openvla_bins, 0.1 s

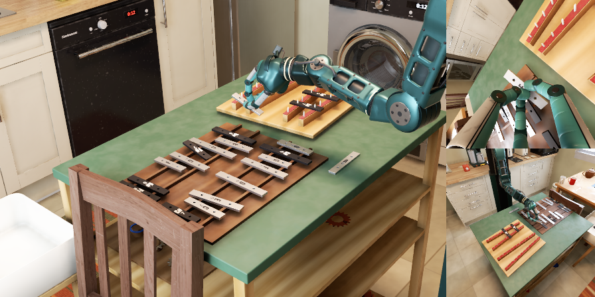R 68 -133 1668, -54 46 70, 66 75 1, 11, tips 0 10 143, 14 8 152, -14 8 152. Base. Camera 802, -5 -87 -48

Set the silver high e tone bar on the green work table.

138 124 126 134 135 142 0 128 128 128 128 128 128 128 128 128 128 128 128
